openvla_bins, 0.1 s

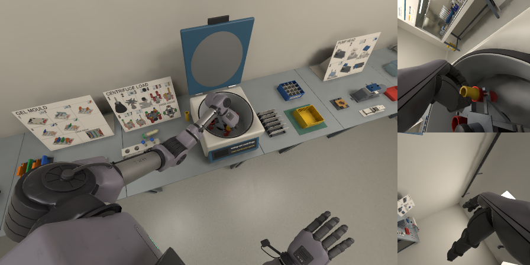R 394 304 449, 90 -21 37, 0 -86 -51, 96, tips 15 -12 123, 26 105 124, 5 106 125, -16 106 122, -40 102 103. L 186 -41 846, 23 20 95, -73 -61 30, 21, tips 15 -28 124, 22 -65 126, 5 -63 125, -12 -43 56, -28 -40 51. Base. Camera 930, 0 -43 -90

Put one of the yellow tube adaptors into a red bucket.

128 128 128 128 128 128 255 128 128 128 128 128 128 128 128 128 128 128 128 128 128 128 128 130 132 128 128 128 17 128 128 128 128 128 128 128 128 128 128 128 128 128 128 128 128 128 128
